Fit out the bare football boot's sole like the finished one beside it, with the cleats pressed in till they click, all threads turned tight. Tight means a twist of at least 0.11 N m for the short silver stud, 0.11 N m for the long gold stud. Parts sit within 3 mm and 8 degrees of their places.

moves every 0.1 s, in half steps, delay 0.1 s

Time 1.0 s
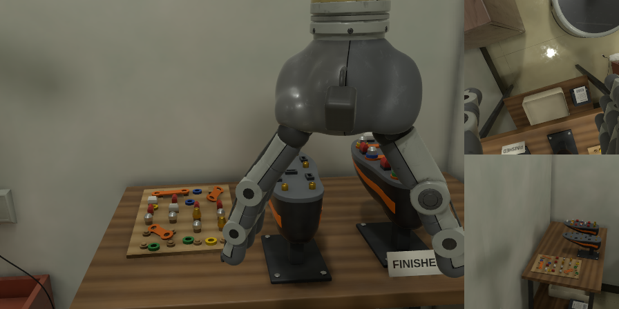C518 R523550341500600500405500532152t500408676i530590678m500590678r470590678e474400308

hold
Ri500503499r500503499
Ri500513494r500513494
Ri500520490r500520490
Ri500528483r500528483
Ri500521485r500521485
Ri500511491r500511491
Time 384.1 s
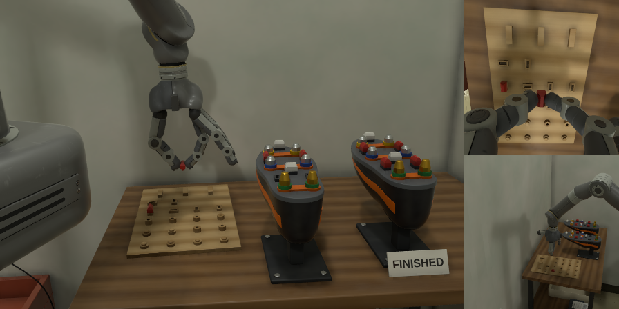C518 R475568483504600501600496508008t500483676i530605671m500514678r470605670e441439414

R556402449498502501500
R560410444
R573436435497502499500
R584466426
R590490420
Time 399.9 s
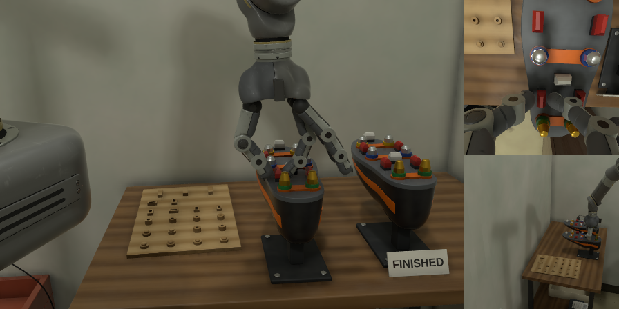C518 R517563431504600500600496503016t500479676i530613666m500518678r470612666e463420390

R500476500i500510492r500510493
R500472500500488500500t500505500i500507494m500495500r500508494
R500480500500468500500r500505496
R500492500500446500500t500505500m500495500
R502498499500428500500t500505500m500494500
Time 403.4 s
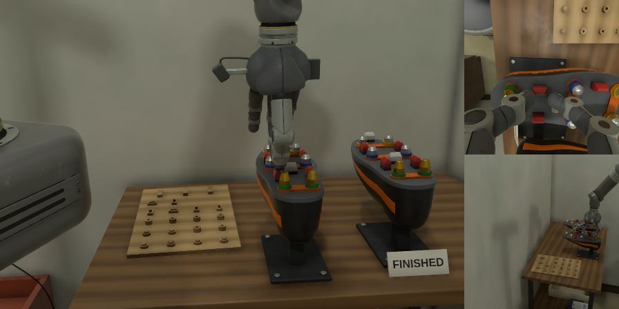C518 R518557432500600504497496600017t500479676i530624657m500519678r470624657e475417376

R500470500t500484500m500516500
R500448493t500485500
R502428483
R502418471496500500500
R501410462
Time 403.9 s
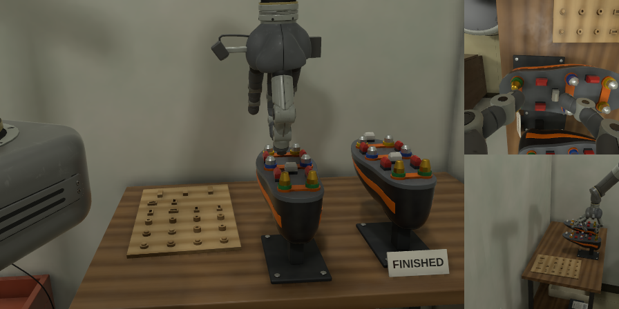C518 R518542428500600503497497600048t500463676i530624657m500535678r470624657e468411368

R502420464496500500500
R502444471496500500500
R500470484
R500488496
hold
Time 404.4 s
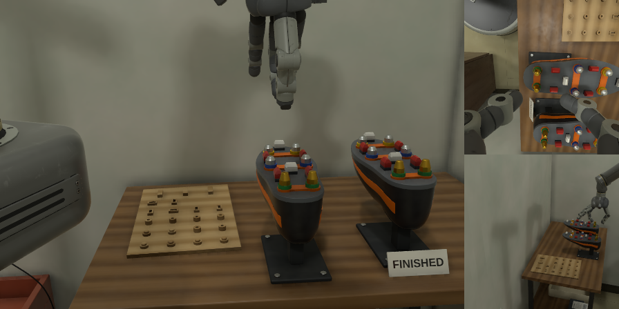C518 R518528422500600501497499600049t500463676i530624657m500535678r470624657e461406360

hold
hold
hold
hold
hold
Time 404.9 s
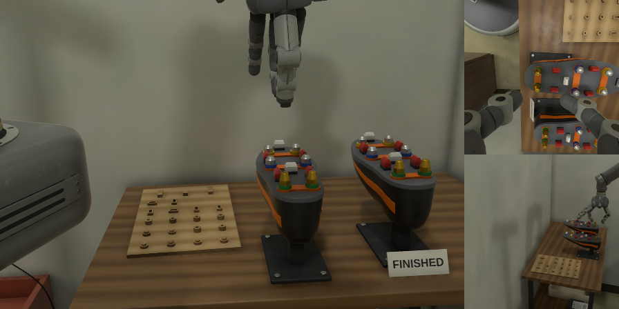C518 R518528422500600500497500600049t500463676i530624657m500535678r470624657e461406361

hold
hold
hold
hold
hold
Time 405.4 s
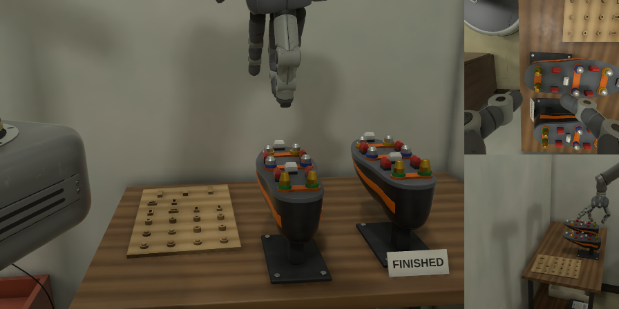C518 R518528422500600500497500600049t500463676i530624657m500535678r470624657e461406361

done
